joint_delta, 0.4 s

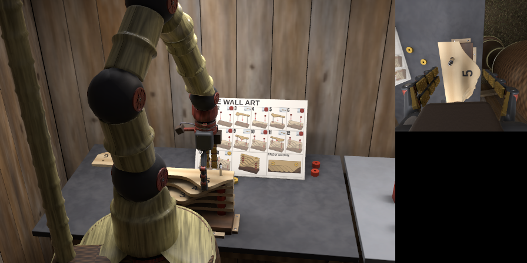R joints 25 -13 50 111 0 32 75, 371 -161 185, 0 0 -100, -98 18 0, 116. Torso joints 291. Camera -888 -145 1015, 88 1 -47, -2 -100 -4

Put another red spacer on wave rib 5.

R540520459456500570459460
